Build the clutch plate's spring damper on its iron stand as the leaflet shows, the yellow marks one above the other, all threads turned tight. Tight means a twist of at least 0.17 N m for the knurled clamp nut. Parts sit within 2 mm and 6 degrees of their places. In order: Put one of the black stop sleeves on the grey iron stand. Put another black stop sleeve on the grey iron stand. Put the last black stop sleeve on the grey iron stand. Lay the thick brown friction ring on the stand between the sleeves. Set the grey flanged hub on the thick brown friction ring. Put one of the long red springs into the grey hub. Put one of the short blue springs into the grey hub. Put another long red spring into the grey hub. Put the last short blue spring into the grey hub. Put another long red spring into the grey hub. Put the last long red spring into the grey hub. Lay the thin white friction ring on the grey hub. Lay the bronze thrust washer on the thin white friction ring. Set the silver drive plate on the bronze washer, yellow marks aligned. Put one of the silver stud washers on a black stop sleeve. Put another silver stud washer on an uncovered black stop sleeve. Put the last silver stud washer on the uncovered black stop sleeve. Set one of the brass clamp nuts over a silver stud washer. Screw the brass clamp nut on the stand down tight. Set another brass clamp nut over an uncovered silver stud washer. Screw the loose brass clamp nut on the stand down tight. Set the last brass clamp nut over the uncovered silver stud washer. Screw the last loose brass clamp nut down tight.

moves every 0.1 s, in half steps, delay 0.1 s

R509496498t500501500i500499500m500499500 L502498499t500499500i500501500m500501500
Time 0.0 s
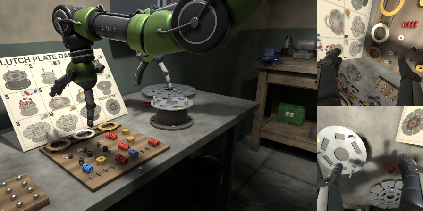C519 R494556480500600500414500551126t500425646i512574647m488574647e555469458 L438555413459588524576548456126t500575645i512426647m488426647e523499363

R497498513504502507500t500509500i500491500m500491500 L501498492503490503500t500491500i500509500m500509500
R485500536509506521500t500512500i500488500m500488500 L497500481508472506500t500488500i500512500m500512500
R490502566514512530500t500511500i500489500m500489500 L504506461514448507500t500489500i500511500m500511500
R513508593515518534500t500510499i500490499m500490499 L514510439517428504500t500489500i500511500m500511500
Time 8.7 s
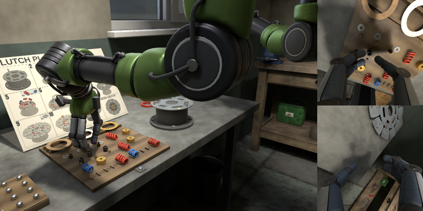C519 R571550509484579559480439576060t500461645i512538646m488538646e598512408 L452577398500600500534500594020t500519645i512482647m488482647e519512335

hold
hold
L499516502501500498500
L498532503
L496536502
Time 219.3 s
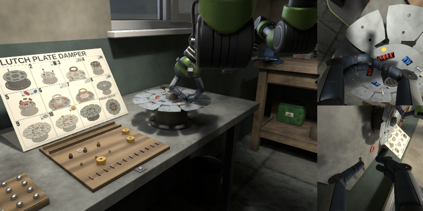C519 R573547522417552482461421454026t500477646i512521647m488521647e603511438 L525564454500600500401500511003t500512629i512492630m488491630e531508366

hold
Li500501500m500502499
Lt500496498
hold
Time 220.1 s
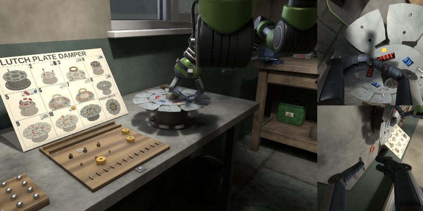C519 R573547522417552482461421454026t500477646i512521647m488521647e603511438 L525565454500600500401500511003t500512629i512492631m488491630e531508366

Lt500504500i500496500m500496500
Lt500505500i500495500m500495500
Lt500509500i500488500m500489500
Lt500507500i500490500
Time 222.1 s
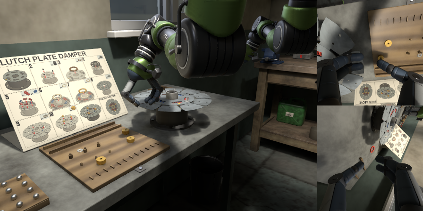C519 R573547522417552482461421454026t500477646i512521647m488521647e603511438 L485562430502600502422502438027t500522629i512479631m488479630e522510357

L379544421517430485500
L380546422512430492500
L381548425503430500500
L383550429489430504500
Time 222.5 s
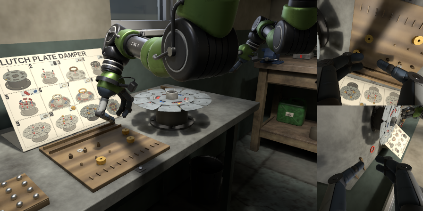C519 R573547522417552482461421453026t500477646i512521647m488521647e603511438 L466569418507599511451513414027t500522629i512479631m488479630e518510354

L386552432479432507500
L399546440479440507500
L419538451482452506500
L448524466489468504500
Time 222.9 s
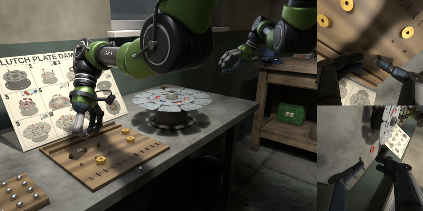C519 R573547522417552482461421454026t500477646i512521647m488521647e603511438 L448578408501600504485504401027t500522629i512479631m488479630e509508360

L473514479
hold
L498502496500498500500
hold
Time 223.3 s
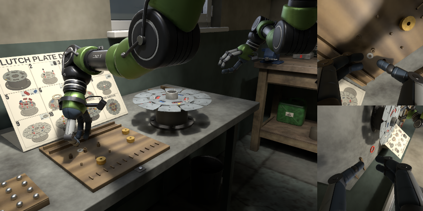C519 R573547522417552482461421453026t500477646i512521647m488521647e603511438 L443580405500600500496500400027t500522629i512479631m488479630e504506362

hold
hold
hold
hold
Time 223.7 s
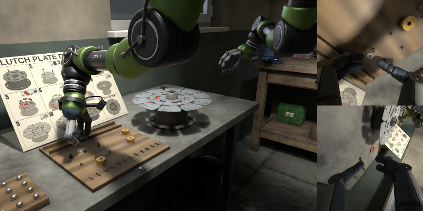C519 R573547522417552482461421454026t500477646i512521647m488521647e603511438 L443580405500600500496500400027t500522629i512479631m488479630e503506363

L500514497
L500528497
L500536497
L498532499
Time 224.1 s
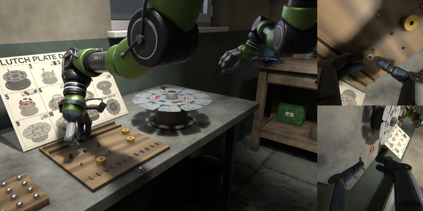C519 R573547522417552482461421453026t500477646i512521647m488521647e603511438 L443583405500600500496500400027t500522629i512479631m488479630e503506363

L500522500
L501512498
L501506498
hold
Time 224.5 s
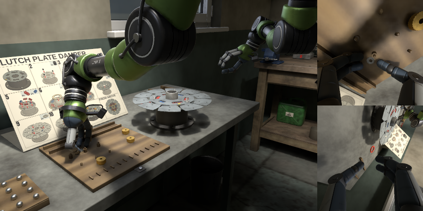C519 R573547522417552482461421453026t500477646i512521647m488521647e603511438 L443587405500600500496500400027t500522629i512479631m488479630e502505364

hold
hold
Lt500496500i500505499m500504500
Lm500505500
Lt500496500i500505500
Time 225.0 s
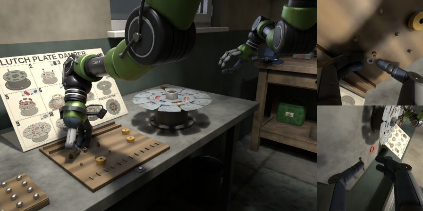C519 R573547522417552482461421453026t500477646i512521647m488521647e603511438 L443587405500600500496500400023t500520629i512481631m488480630e502505364

Lt500496500i500505500m500505500
Lt500496500i500505500m500505500
Lt500496501i500505500m500505500
Lt500496501i500505500m500505500
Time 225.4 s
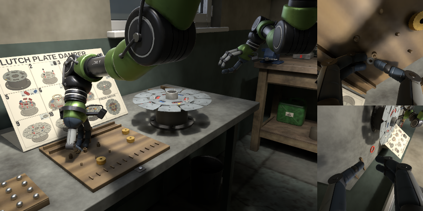C519 R573547522417552482461421453026t500477646i512521647m488521647e603511438 L443587405500600500496500400012t500516629i512486630m488486630e502505364

Lt500496501i500505500m500505500
Lt500495500i500505500m500505500
Lt500495500i500502500m500501500
Lt500497500i500499500
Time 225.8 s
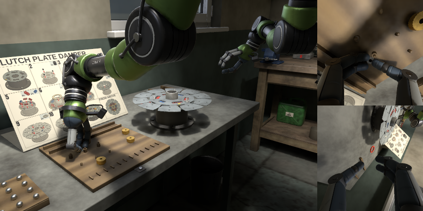C519 R573547522417552482461421453026t500477646i512521647m488521647e603511438 L443587405500600500496500400005t500512629i512490631m488490631e502505364

Lt500498498i500502498m500503498
Lt500498497i500504497m500505497
Lt500498498
Lm500504498
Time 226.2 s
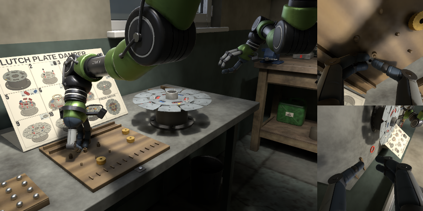C519 R573547522417552482461421454026t500477646i512521647m488521647e603511438 L443587405500600500496500400005t500511629i512490631m488490631e502505364

L501500496i500503499
hold
hold
hold
L500492497
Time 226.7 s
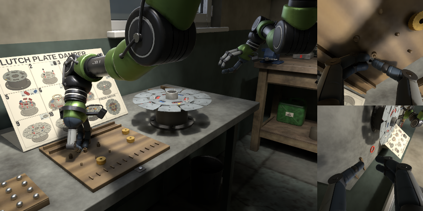C519 R573547522417552482461421453026t500477646i512521647m488521647e603511438 L443587405500600500496500400004t500512629i512491630m488490631e502505364

L501482498
L504462501500508500500
L511444509500520500500t500498499i500502499m500502499
L535438533500546500500
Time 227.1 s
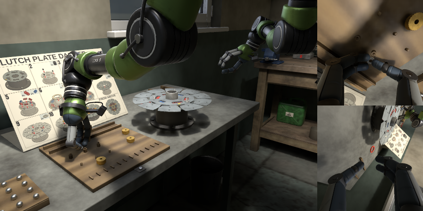C519 R573547522417552482461421453026t500477646i512521647m488521647e603511438 L443584405500600500494500400004t500512629i512491630m488490631e503506364

L559438560500570500500
L582444581500588500500
L590446590500596500500
L593448592500598500500
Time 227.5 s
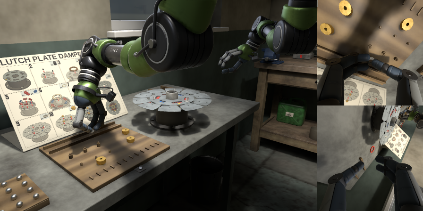C519 R573547522417552482461421453026t500477646i512521647m488521647e603511438 L452574415500600500458500409004t500512629i512491630m488490631e509508362

L593450592500600500500t500497499
L593450592500600500500
L594450593500600500500
L594450593501600498500
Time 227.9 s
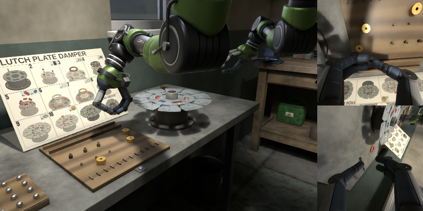C519 R573547522417552482461421454026t500477646i512521647m488521647e603511438 L466566430500600499417499444004t500512630i512491630m488490631e516509361

L594450593501600498500t500497498
L593454595501600498500
L593462595503598500500
L594476593503596500500t500496498m500503499
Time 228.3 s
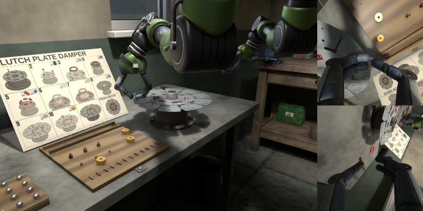C519 R573547522417552482461421454026t500477646i512521647m488521647e603511438 L481558445500600499400500496004t500512629i512491630m488490631e520509362

L589492587501590498500
L569510568501572498500
L545522543501552498500
L521522519
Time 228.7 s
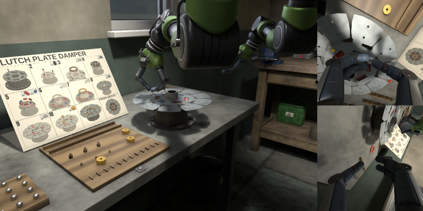C519 R573547522417552482461421453026t500477646i512521647m488521647e603511438 L494557458500600499408500539004t500512629i512491630m488490631e523508366

L508516506
L501508498t500497499m500502499
Li500501500
hold
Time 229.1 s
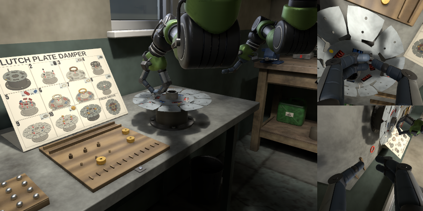C519 R573547522417552482461421453026t500477646i512521647m488521647e603511438 L496560461500600500413500550004t500512630i512491630m488490631e523508366

Lt500497498
hold
hold
L498500496
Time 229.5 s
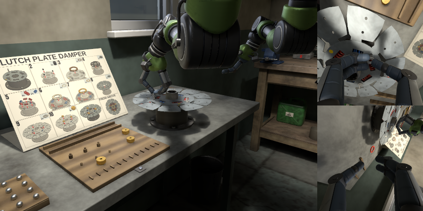C519 R573547522417552482461421454026t500477646i512521647m488521647e603511438 L496560461500600500413500550004t500511630i512491631m488490631e523508366

L496502492
L495504491
L496508492
L498510496
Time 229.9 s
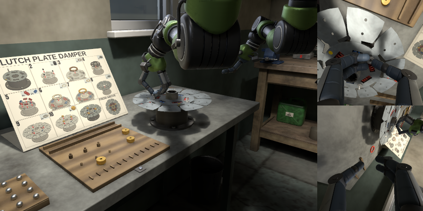C519 R573547522417552482461421453026t500477646i512521647m488521647e603511438 L496561460500600500413500550004t500511630i512491631m488490631e523508366

L500512497
L500512497
L501514496
L501512496
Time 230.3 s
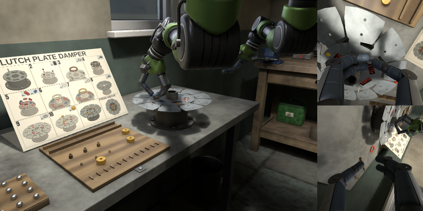C519 R573547522417552482461421454026t500477646i512521647m488521647e603511438 L496563460500600500413500550004t500511629i512491631m488490631e523508366

L501512496
L501510496
Li500502499
Lt500497498
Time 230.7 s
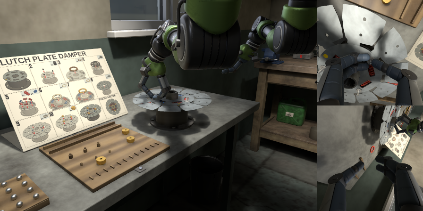C519 R573547522417552482461421454026t500477646i512521647m488521647e603511438 L496565460500600500413500550004t500512629i512491631m488490631e523508366

Lm500503499
Lt500496498
L500500497
Lt500497498m500502499
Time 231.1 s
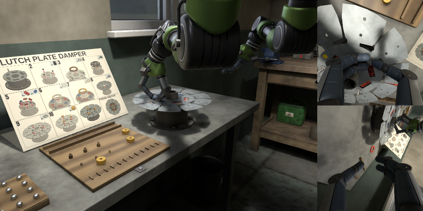C519 R573547522417552482461421454026t500477646i512521647m488521647e603511438 L496565460500600500413500550004t500512629i512491631m488490631e523508365

Lt500499500i500501500m500501500
Lt500501500i500499500m500499500
Lt500503500i500498500m500498500
Lt500504500i500496500m500496500
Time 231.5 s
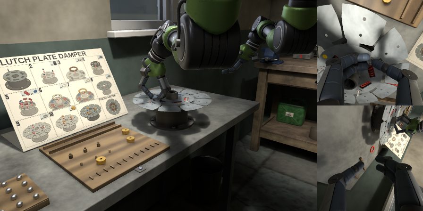C519 R573547522417552482461421454026t500477646i512521647m488521647e603511438 L496565460500600500413500550005t500512630i512491631m488490631e523508366

Lt500505500i500495500m500495500
Lt500507500i500490500m500491500
hold
hold
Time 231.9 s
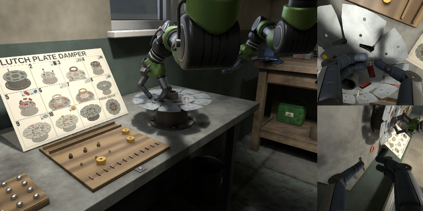C519 R573547522417552482461421454026t500477646i512521647m488521647e603511438 L495565460500600500413500550018t500519630i512484631m488483631e523508366

hold
L500494497
L501476496
L501454496
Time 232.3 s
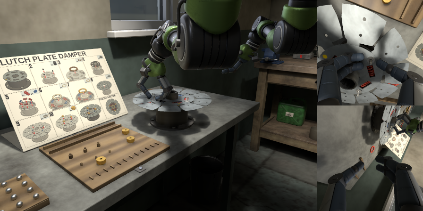C519 R573547522417552482461421454026t500477646i512521647m488521647e603511438 L495565460500600500413500550024t500521630i512480631m488480631e523508366

L502430497
L501414498
L501416498
L500430497
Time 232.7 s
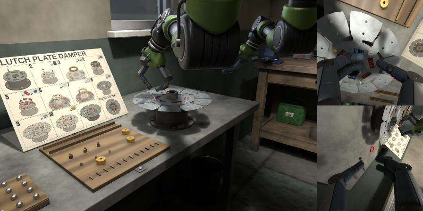C519 R573547522417552482461421453026t500477646i512521647m488521647e603511438 L496554460500600500413500550024t500521630i512479631m488480631e523508366

L500456497
hold
L500492497
hold
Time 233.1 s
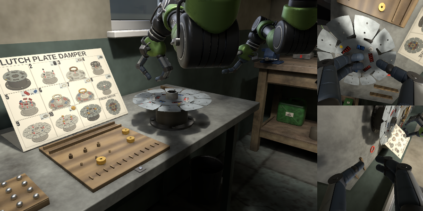C519 R573547522417552482461421454026t500477646i512521647m488521647e603511438 L496547460500600500413500550024t500521630i512479631m488480631e523508367

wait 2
Lt500507506i500494505m500494505
Lt500524516i500478515m500478515
Lt500542517i500459516m500459516
Lt500542510i500455509m500454509
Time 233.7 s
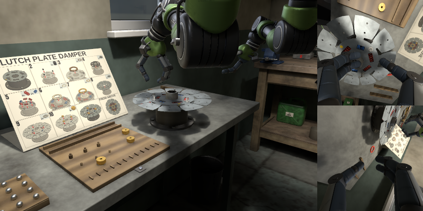C519 R573547522417552482461421454026t500477646i512521647m488521647e603511438 L496547460500600500413500550053t500536641i512466642m488466642e523508367

hold
Lt500514498i500484498m500484498
Lt500507498
hold
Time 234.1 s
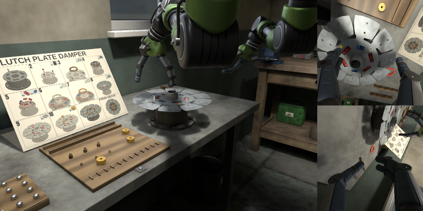C519 R573547522417552482461421454026t500477646i512521647m488521647e603511438 L496547460500600500413500550126t500572646i512427647m488427647e523508367

L498494496t500497500i500504500m500504500
L492474488500498500500t500488500i500512500m500511500
L482450475500496500500m500511500
L465424457500490500500t500490499i500510499m500510499
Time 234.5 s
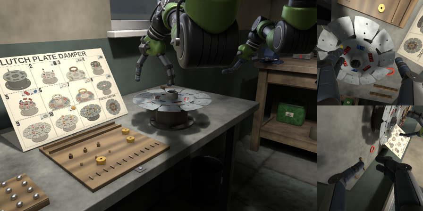C519 R573547522417552482461421454026t500477646i512521647m488521647e603511438 L495546459500600500413500549115t500566646i512435647m488434647e523508367

L451408440502486501500t500490499i500511499m500510499
L441400430500484500500t500489500i500511500m500511500
L435398425500482500500t500488500i500512500m500512500
L433398424499482502500t500488500i500513500m500512500
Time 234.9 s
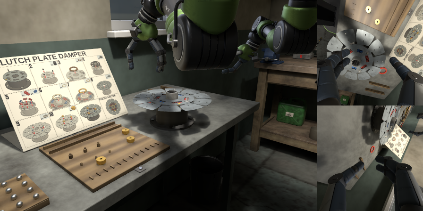C519 R573547522417552482461421453026t500477646i512521647m488521647e603511438 L487532451500600501410500543089t500553646i512448646m488447647e521508365

L433402424499482502500t500489500i500512500m500512500
L434422422499482502500t500488500i500512500m500512500
L436454423500482500500t500488500i500512500m500512500
L452516441500482500500t500488500i500512500m500512500
